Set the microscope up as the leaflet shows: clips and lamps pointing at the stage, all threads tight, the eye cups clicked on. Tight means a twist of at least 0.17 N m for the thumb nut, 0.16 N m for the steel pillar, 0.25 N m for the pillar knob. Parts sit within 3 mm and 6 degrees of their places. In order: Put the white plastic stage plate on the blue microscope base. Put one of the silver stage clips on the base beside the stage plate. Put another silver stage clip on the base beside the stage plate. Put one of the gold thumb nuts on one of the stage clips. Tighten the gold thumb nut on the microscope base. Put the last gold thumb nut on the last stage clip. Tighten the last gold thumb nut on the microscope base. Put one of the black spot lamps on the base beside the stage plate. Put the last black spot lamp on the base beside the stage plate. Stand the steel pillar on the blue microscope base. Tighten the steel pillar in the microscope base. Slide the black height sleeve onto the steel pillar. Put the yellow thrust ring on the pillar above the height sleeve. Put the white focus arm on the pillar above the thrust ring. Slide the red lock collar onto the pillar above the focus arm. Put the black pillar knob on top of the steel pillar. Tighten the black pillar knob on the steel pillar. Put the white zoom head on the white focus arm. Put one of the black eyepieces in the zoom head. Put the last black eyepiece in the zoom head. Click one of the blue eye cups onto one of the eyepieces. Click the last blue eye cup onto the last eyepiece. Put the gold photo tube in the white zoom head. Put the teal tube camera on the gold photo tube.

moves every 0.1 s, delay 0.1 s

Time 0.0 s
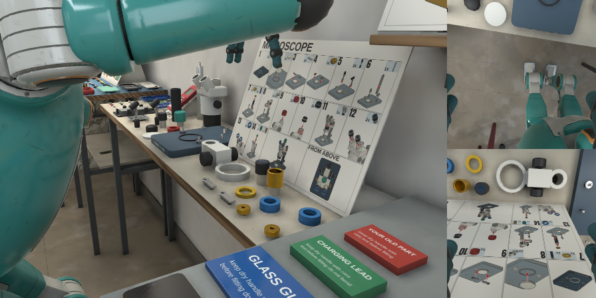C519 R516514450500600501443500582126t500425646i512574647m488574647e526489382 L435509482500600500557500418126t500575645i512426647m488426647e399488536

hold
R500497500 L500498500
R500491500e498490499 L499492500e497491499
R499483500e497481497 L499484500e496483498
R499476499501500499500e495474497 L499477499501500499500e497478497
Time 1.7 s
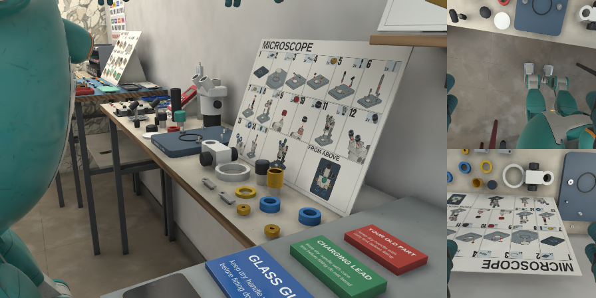C519 R515483449502600502442500582126t500425646i512574647m488574647e517454378 L434479481503600502557500418126t500575645i512426647m488426647e391459530

R502492501499500501500e482479498 L502490501499500501500e486485490
R503501501e486488500 L503498502499500502500e490492493
R502507501499500501500 L502503502
hold
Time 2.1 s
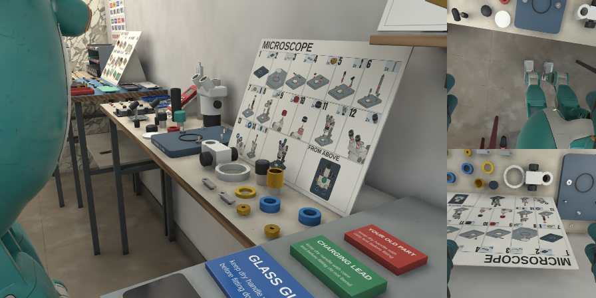C519 R515481449501600501443500582126t500425646i512574647m488574647e509445377 L435476481500600500557500418126t500575645i512426647m488426647e386453526

R501499501 L501499500500500500500
hold
R499496499
B500501500
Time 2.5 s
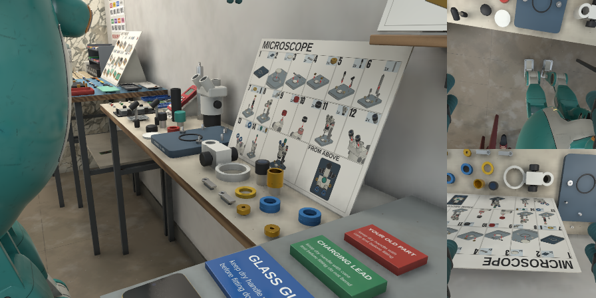C519 R516482450501600500443500582126t500425646i512574647m488574647e509446378 L435477482500600500557500418126t500575645i512426647m488426647e387453527

B501505499
B503511497
R499499502500500500500 B505517495
B506522494
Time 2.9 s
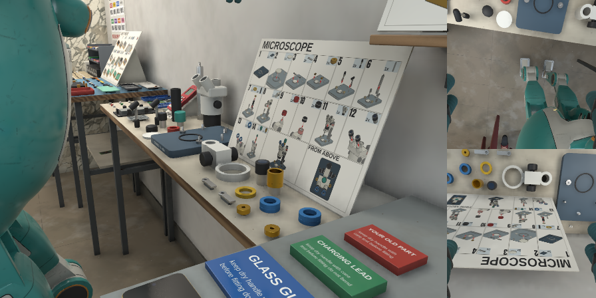C519 R515482451501600501443500582126t500425646i512574647m488574647e509446380 L435477484500600500556500417126t500575645i512426647m488426647e387453529

B506526493
B507529492
B509532491
B509534490
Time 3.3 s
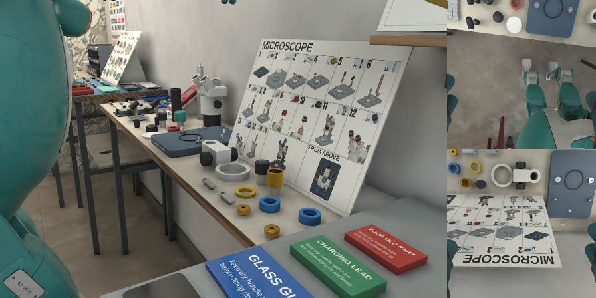C519 R512481461500600501445500584126t500425646i512574647m488574647e504446388 L432477495500600500554500416126t500575645i512426647m488426647e385453540

B509535490
B509534491
B509532491
B508530491
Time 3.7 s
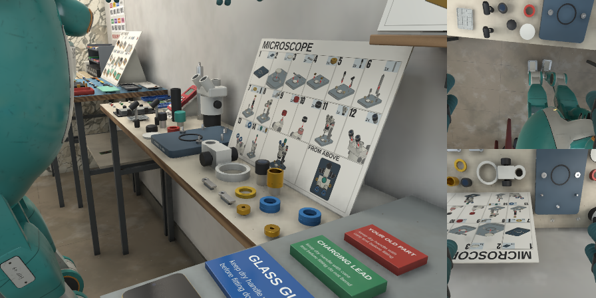C519 R508481473501600501448500585126t500425646i512574647m488574647e499446400 L430477509500600500552500415126t500575645i512426647m488426647e384453555

B507526492
B506522494
B504517496
B503512497
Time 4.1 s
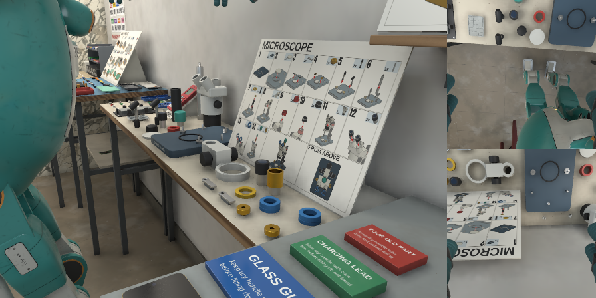C519 R506481481501600500449500586126t500425646i512574647m488574647e495446409 L429477519500600500550500413126t500575645i512426647m488426647e384453567

B501506498
hold
hold
hold
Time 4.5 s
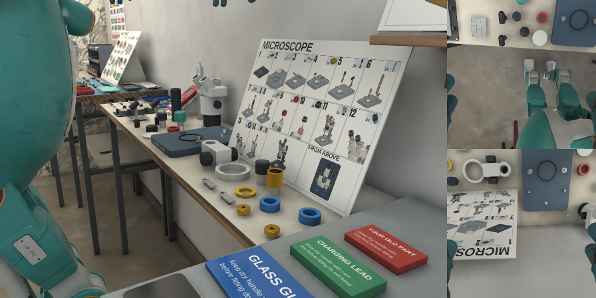C519 R506481482501600501450500587126t500425646i512574647m488574647e493446411 L428477521500600500550500413126t500575645i512426647m488426647e384453570

hold
hold
hold
hold
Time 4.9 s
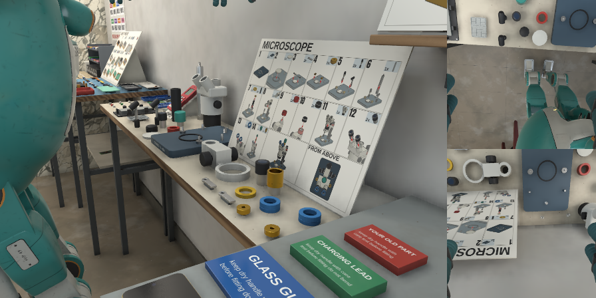C519 R506481482501600501450500587126t500425646i512574647m488574647e493446411 L428477521500600500550500413126t500575645i512426647m488426647e384453570

hold
R500500500
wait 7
R501504493e502498491 L501504499500499500500t500495500i500505500m500505500
R501510485e503495480 L502509499500497500500t500488500i500512500m500512500e496498501
R502517474e504494468 L503515498500495500500t500488500i500512500m500512500e492495502
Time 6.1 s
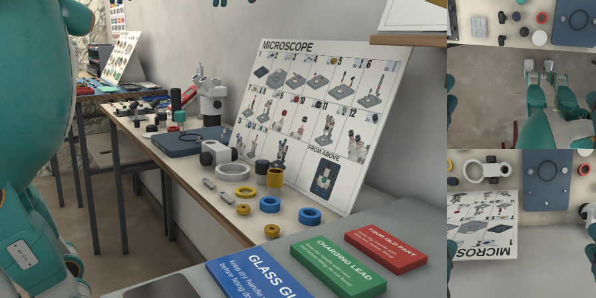C519 R506482481501600501450500587126t500425646i512574647m488574647e494446410 L428477521500600500550500413126t500574646i512427647m488427647e384454570

R503522465e505500460 L503519497500493500500t500490500i500511500m500511500e491494501
R504529457 L504526496500491500500t500493500i500511500m500511500e492495501
R505532452 L506531496500489500500t500494500i500511500m500511500e493495501
R505532451 L506535496500488500500t500495500i500511500m500511500e499503501
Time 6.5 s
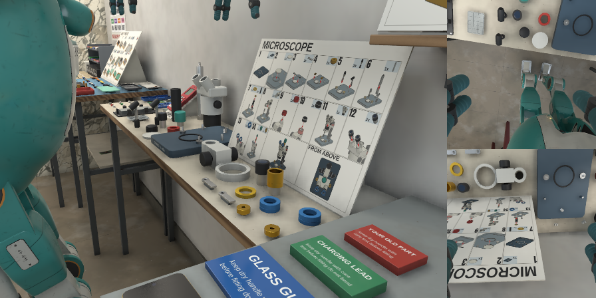C519 R507492467501600501450500586126t500425646i512574647m488574647e496446393 L430486520500600500559500419102t500560646i512442647m488442647e381451570

R505532451499500501500 L506537495500487500500t500494500i500511499m500511499
R505532451 L506538495500487500500t500493499i500511494m500511494
R505531452 L507537495500487499500t500492500i500507497m500507497
R504528456 L507537495500487499500t500491499i500505495m500505495
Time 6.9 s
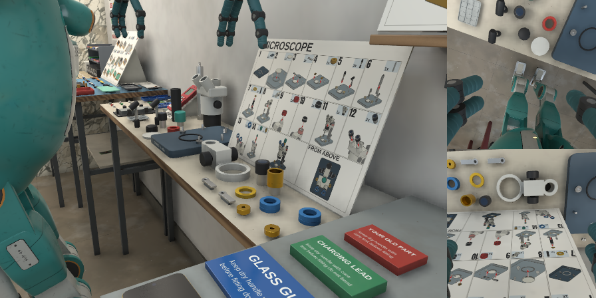C519 R510507445500600500450500587126t500425646i512574647m488574647e494452371 L433502518499600500574501432081t500553646i512456645m488456645e382456571

R503524463 L506538495500487500500t500491496i500502497m500502497
R503518473 L507538496500487500500t500495496i500500499m500500499
R502511483 L507538496500487499500t500494501i500506498m500506498
R501505493 L507537495500487499500t500499499i500500499m500500499
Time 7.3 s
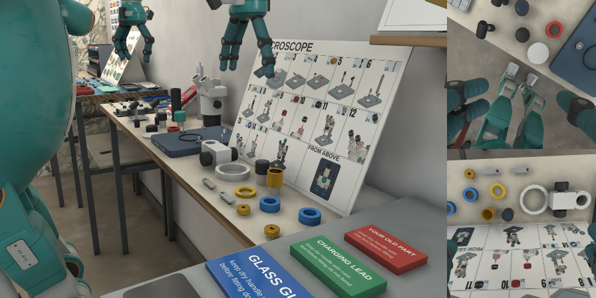C519 R512517428500600500450500587126t500425646i512574647m488574647e489455356 L436519516499600500586501449065t500543643i512461641m488461641e386465570

L507537495500487500500t500494499i500503500m500503500
R500500500 L507538495500487500500t500488496i500506499m500506499e507520496
R500500500 L506538495500487499500t500484495i500510498m500510498e506520496
L507538495500487499500t500490497i500507498m500507498
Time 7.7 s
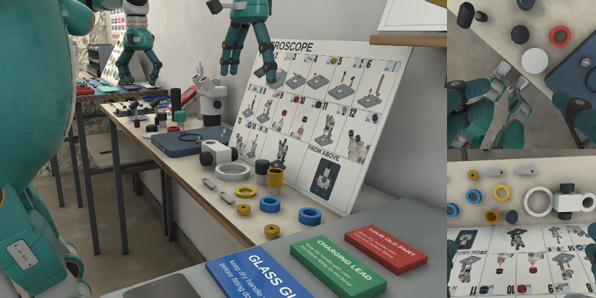C519 R512519426500600500450500586126t500425646i512574647m488574647e489455355 L440536514499600500594501467056t500537642i512464640m488464640e390475569

L507538495499487500500t500509499i500493501m500493501
L507535496500487500500t500513500
L505532496500489500500
L504526496500491499500
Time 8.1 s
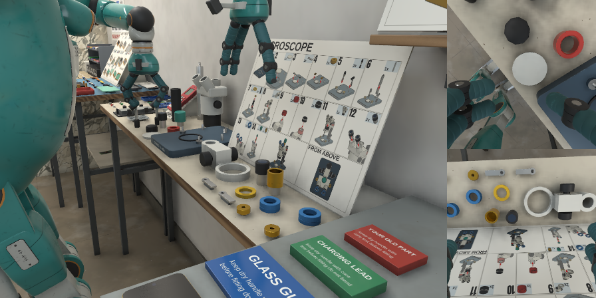C519 R512519426500600500450500586126t500425646i512574647m488574647e489455355 L443553512499600500599501487054t500536639i512465640m488465640e392485566

L504520497500493499500
L503514498500495500500
L502509499500497500500
L501505500
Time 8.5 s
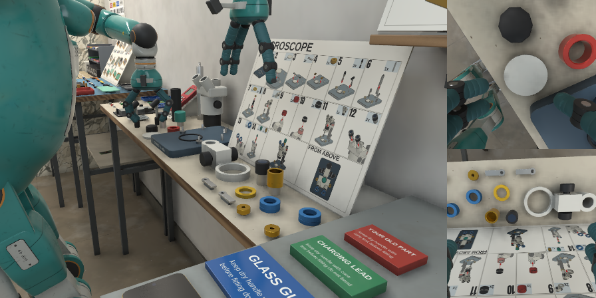C519 R512519426500600500450500587126t500425646i512574647m488574647e489455355 L445562511500600500600500498062t500540639i512461640m488461640e393492564

L500502500500499500500
hold
hold
L500507501
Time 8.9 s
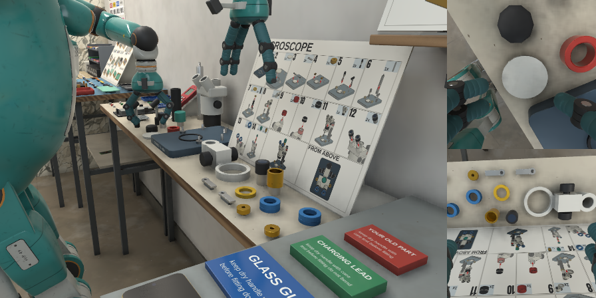C519 R512519426500600500450500587126t500425646i512574647m488574647e489455355 L445564511500600500600500500062t500540639i512461640m488461640e393493563

L501515502
L501519503500500499500
L502519503
L501516501
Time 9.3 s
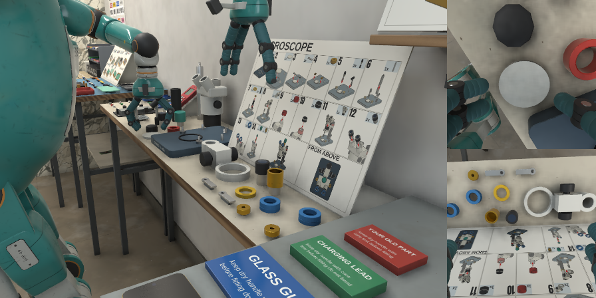C519 R512519426500600500450500587126t500425646i512574647m488574647e489455355 L445569512500600500600500500062t500540639i512461640m488461640e393495563

L500510500
L500505500
Lt500498498i500504495m500504495
L499504500t500495492i500505493m500505493
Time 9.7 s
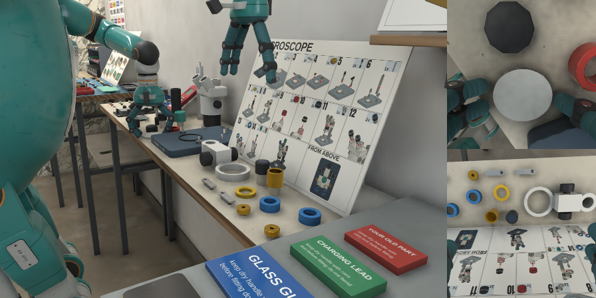C519 R512519426500600500450500587126t500425646i512574647m488574647e489455355 L445574512500600500600500500062t500540639i512461640m488461640e393498562

L499504500t500495493i500505493
L499504500i500504494m500504494
Li500505496m500504496
L500501500t500500502i500500499m500505498
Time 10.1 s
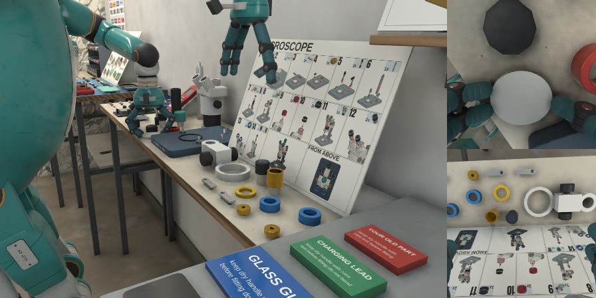C519 R512519426500600500450500587126t500425646i512574647m488574647e489455355 L445575512500600500600500500052t500535632i512467633m488467633e392499562

Lt500501505i500500501m500500501
Lt500498504i500501501m500500501
Lt500497503i500502500
Lt500496499i500504498m500503498
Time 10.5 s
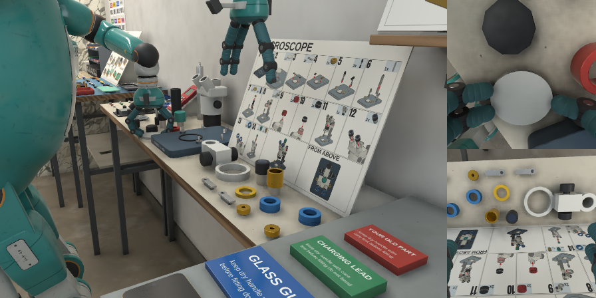C519 R512519426500600500450500587126t500425646i512574647m488574647e489455355 L445575512501600500600499500051t500536634i512467632m488468632e392499562

Lt500496498i500504498m500504498
hold
Lt500495498i500504499
Lt500494497i500505499m500504499
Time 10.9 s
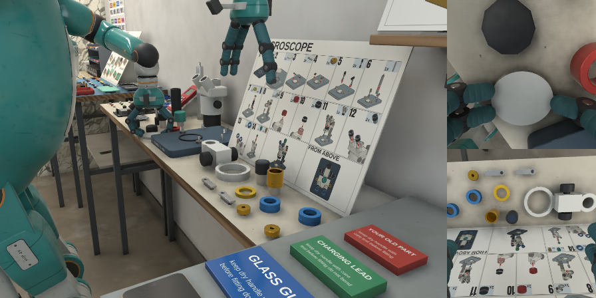C519 R512519426500600500450500587126t500425646i512574647m488574647e489455355 L445575512501600500600499500050t500536634i512469631m488469631e392499562

L500497500t500493496
L500491501
L500484501
L500481500
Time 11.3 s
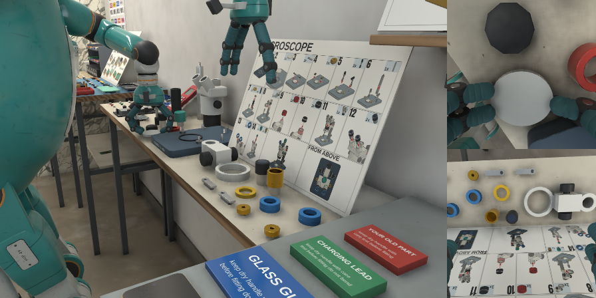C519 R512519426500600500450500587126t500425646i512574647m488574647e489455355 L445573512501600500600499500049t500535632i512468631m488469631e392498562

L500480500
L500482500
L500489500
hold
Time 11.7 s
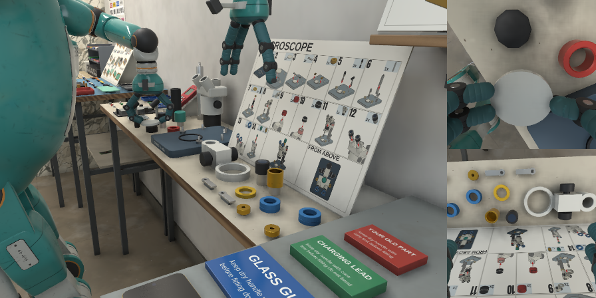C519 R512519426500600500450500587126t500425646i512574647m488574647e489455355 L445564512501600500600499500049t500534632i512468631m488469631e392493564

hold
hold
L506498496e509497496
L513496491500500501500
L520494486
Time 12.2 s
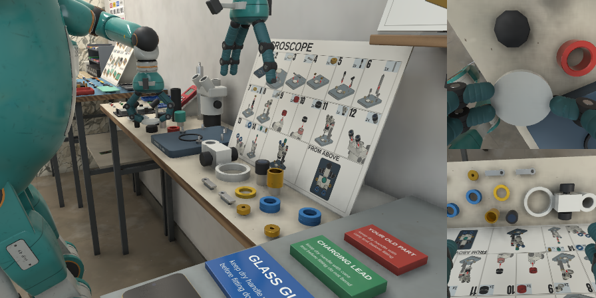C519 R512519427500600500450500587126t500425646i512574647m488574647e489455355 L446564511501600500600499500049t500534632i512468631m488469631e394492563

L526492482500500501500
L530491480
L532491479500500501500
L531494479500500501500
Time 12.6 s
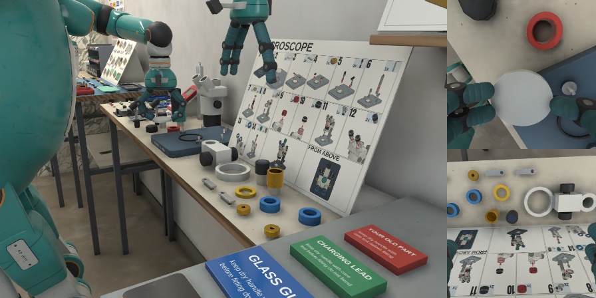C519 R512519426500600500450500587126t500425646i512574647m488574647e489455355 L457560504499600500600501500049t500534632i512468631m488469631e405492556

L531500480500500501500
L529508481
L525514482500500501500
L519513487
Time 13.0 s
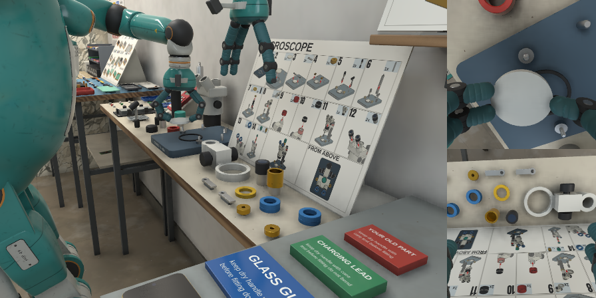C519 R512519426500600500450500587126t500425646i512574647m488574647e489455355 L471560495497600499600503500049t500534632i512468631m488469631e417493544

L512509492
L506505497
hold
hold
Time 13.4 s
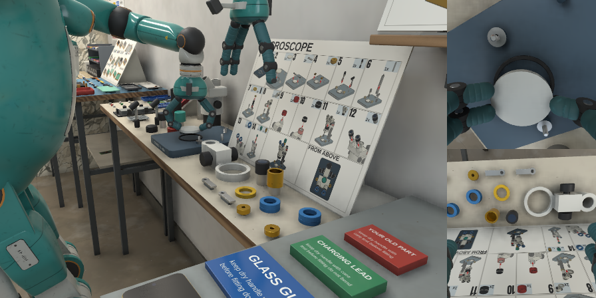C519 R512519426500600500450500587126t500425646i512574647m488574647e489455355 L477565491496600500600504500049t500534632i512468631m488469631e422495537

L499500500
L499501500
L500506502
L501511504
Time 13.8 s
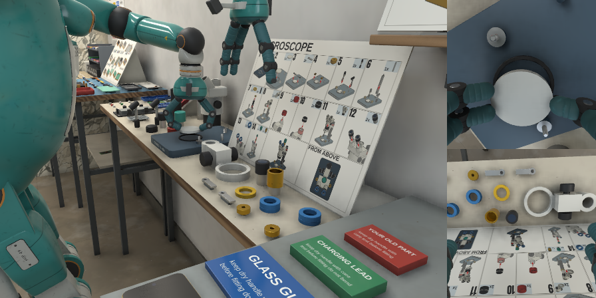C519 R512519426500600500450500587126t500425646i512574647m488574647e489455355 L477565491496600500600504500049t500534632i512468631m488469631e421495538

L500510503
L500507501
L500505499
L500504499
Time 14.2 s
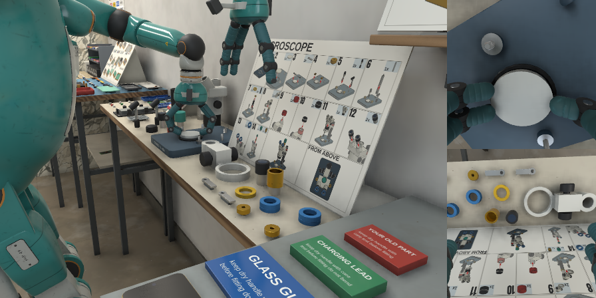C519 R512519426500600500450500587126t500425646i512574647m488574647e489455355 L477569492496600500600504500049t500534632i512468631m488469631e421497537

L500503500
hold
hold
L499501500
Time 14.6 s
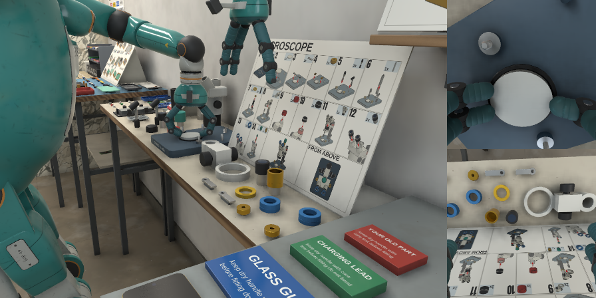C519 R512519426500600500450500587126t500425646i512574647m488574647e489455355 L477570492497600500600503500049t500534631i512468632m488468631e421497537

L499500500t500496500i500505499m500504500
L500499500t500499500i500502500m500501500
L500498500t500501501i500499501m500499501
L500498500t500502503i500497503m500497503
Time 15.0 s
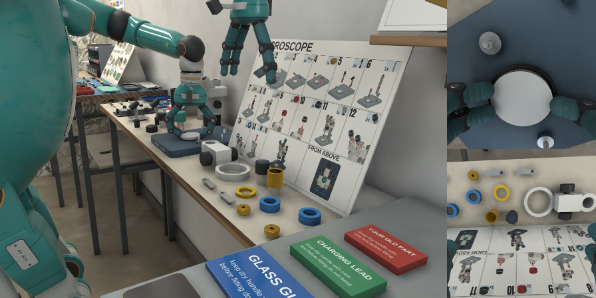C519 R512519426500600500450500587126t500425646i512574647m488574647e489455355 L477569492496600500600504500049t500535631i512468632m488468632e421497537

L500498500t500503505i500496505m500496505
L500497500
Lt500502502
hold
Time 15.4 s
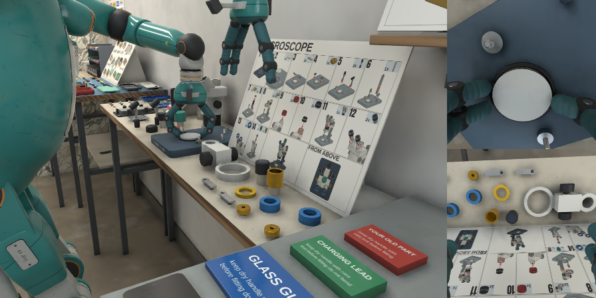C519 R512519426500600500450500587126t500425646i512574647m488574647e489455355 L477568492496600500600504500055t500536635i512464637m488464636e421497537

hold
L500500500t500502499
Lt500502500
hold
Lt500500501
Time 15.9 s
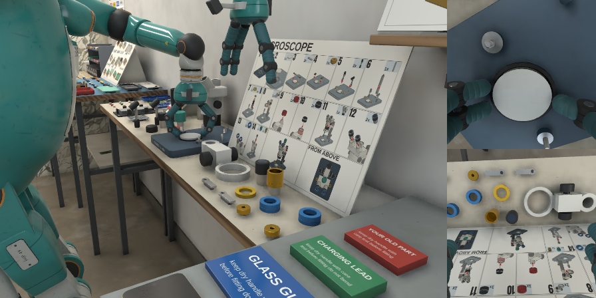C519 R512519426500600500450500587126t500425646i512574647m488574647e489455355 L477568492496600500600504500057t500538635i512464637m488464637e421497537

L500500500t500500501m500499500
hold
hold
Li500499500
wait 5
R499501500500499500500t500504500i500496500m500496500 L500491500
R499503499500498500500t500512500i500488500m500488500 L499482503
R499504499500496500500 L492477516
R498506499500495500500t500510499i500489499m500489499 L482477531
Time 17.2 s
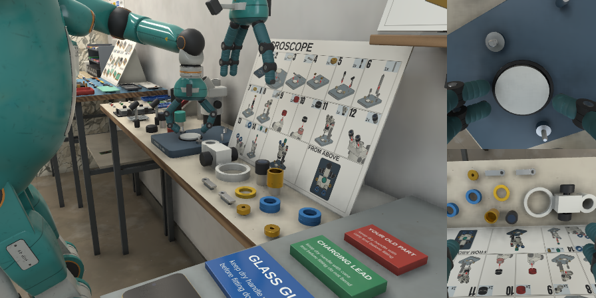C519 R512519426500600500449500586122t500430646i512569647m488569647e489456355 L477564493496600500600504500058t500538636i512463637m488463637e421494539

R496507500500494500500t500507499i500490499m500490499 L476478542
R496508499500493500500t500506500i500489500m500489500 L472478549500500500500
R496509498500492500500t500506500i500488500m500488500 L471478551500500499500
R495511498500491500500t500506500i500487497m500487497 L472478550
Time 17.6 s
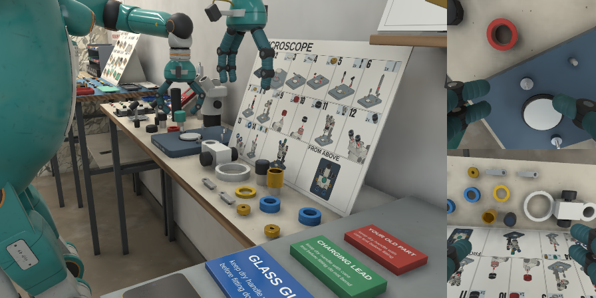C519 R510522426500600500441500581097t500441645i512555646m488555646e489457354 L467554510497600500600503500058t500538636i512463637m488463637e409488555

R495513498500490500500t500508500i500488494m500488494 L472478550500501500500
R494514498500488500500t500508500i500487487m500487487 L472478551
R493515497500487501500t500509500i500488487m500488487 L472478551500500500500
R493516497500486500500t500509496i500489490m500489490 L472478551
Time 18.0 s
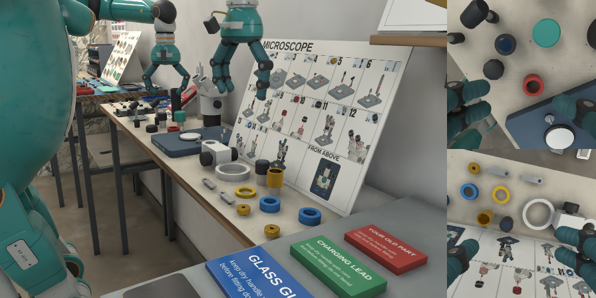C519 R508528425500600500429500570072t500449646i512538640m488538640e488459353 L454544532499600499600501499058t500538636i512463637m488463637e389479568

R493517497500485500500t500509491i500489495m500489495 L474480546501500500500
R492518497500485500500t500510488 L477483541501500499500
R492517497500485500500t500512488 L483487530
R493517497500485500500t500510492i500497500m500497500 L490492519
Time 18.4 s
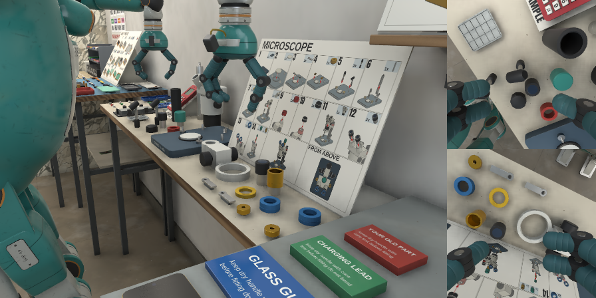C519 R505535424500600500415500552047t500461638i512525631m488525631e488461352 L442535553500600500600500499058t500538636i512463637m488463637e371471574

R493518497500485500500t500508495 L496497509
R493518497500485500500t500506498 L499499502
R492517498500485501500t500505500
R492517497500485501500t500504500
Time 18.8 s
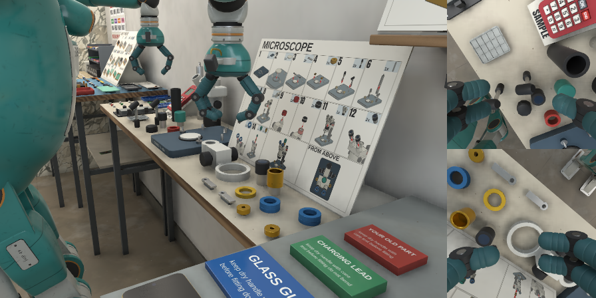C519 R502543422500600500405500531033t500472629i512523631m488523631e488465351 L439533558500600500600500499058t500538636i512463637m488463637e367469575

R492518497500485500500
R492518497500485500500
R493517497501485500500
R493516497501486500500
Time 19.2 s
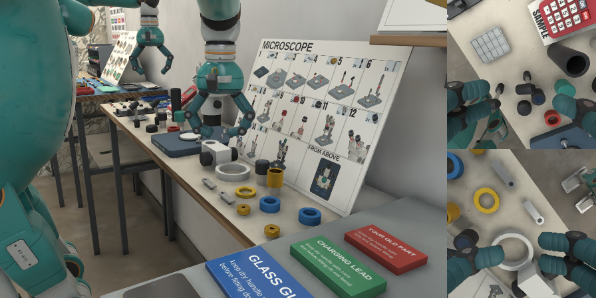C519 R498551421499600500400499508029t500476629i512522631m488522631e488468351 L439533558500600500600500499058t500538636i512463637m488463637e367469575

R494514498500487500500
R494513498500489500500
R495512498500490500500
R496511498500491500500
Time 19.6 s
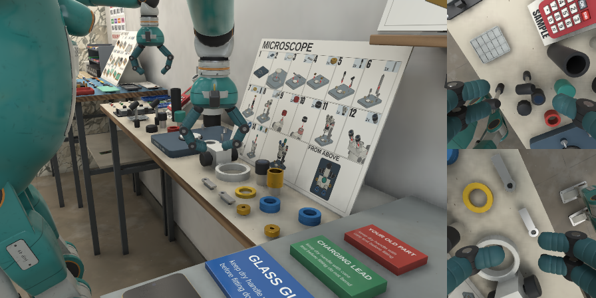C519 R495558420499600500401499488029t500476629i512522631m488522631e488471351 L439533558500600500600500499058t500538636i512463637m488463637e367469575

R496509498500492500500
R496508499500493500500
R497507499500494500500
R498506499500496500500
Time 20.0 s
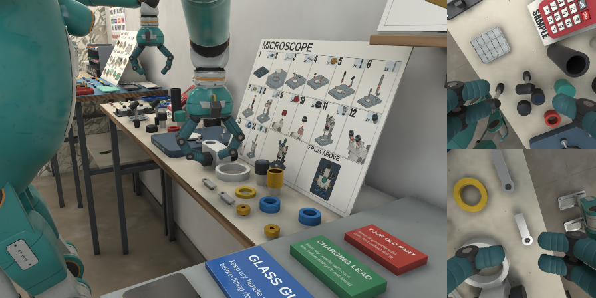C519 R493562419499600500403499475029t500476629i512522631m488522631e488473351 L439533558500600500600500499058t500538636i512463637m488463637e367469575

R499504499500497500500
R499502500500498500500
R499501500
hold
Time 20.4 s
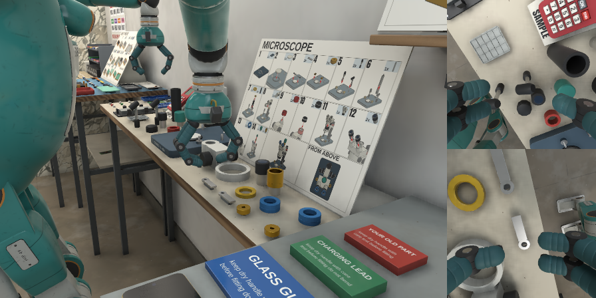C519 R493564419499600500404499471029t500476629i512522631m488522631e488474351 L439533558500600500600500499058t500538636i512463637m488463637e367469575

hold
hold
R500508501500501500500
R500516502500502499500
R500520502500502499500e502509506
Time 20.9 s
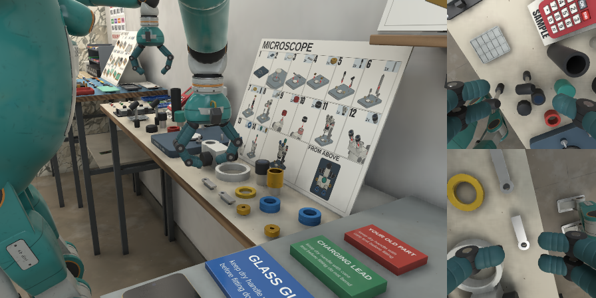C519 R493565419499600500404499471029t500476629i512522631m488522631e488475351 L439533558500600500600500499058t500538636i512463637m488463637e367469575

R500520501500502500500
R500516501500502500500
R499512499500501500500
hold
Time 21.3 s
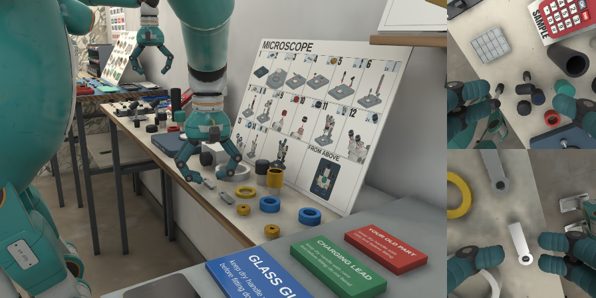C519 R492574420500600500403500474029t500476629i512522631m488522631e488480354 L439533558500600500600500499058t500538636i512463637m488463637e367469575

R500501500
hold
Rt500504500i500495500m500495500
hold
Ri500495500m500495500
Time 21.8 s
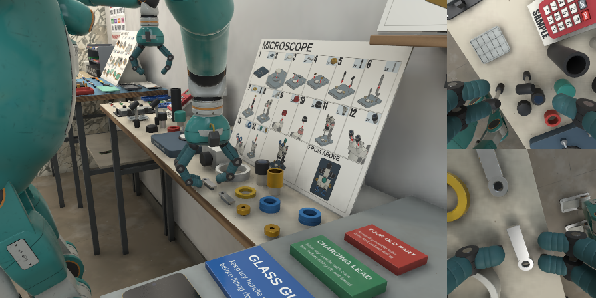C519 R492575420500600500403500474028t500477629i512522631m488522631e488480354 L439533558500600500600500499058t500538636i512463637m488463637e367469575

Rt500503500i500495500m500495500
Rt500503500i500495500m500495500
Rt500503500i500495500m500495500
Rt500503500i500495500m500495500
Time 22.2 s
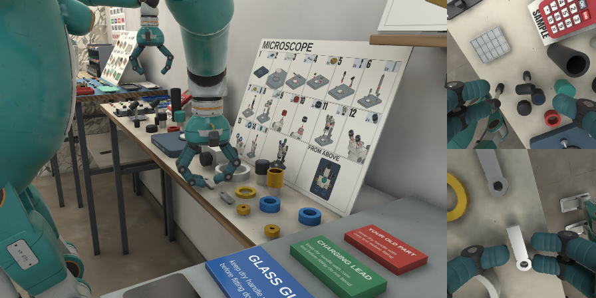C519 R492575420500600500403500474017t500481629i512515631m488515631e488480354 L439533558500600500600500499058t500538636i512463637m488463637e367469575

Rt500504500i500495500m500495500
Rt500504500i500495500m500495500
Rt500504500i500495500m500495500
Rt500500499i500499500m500499500
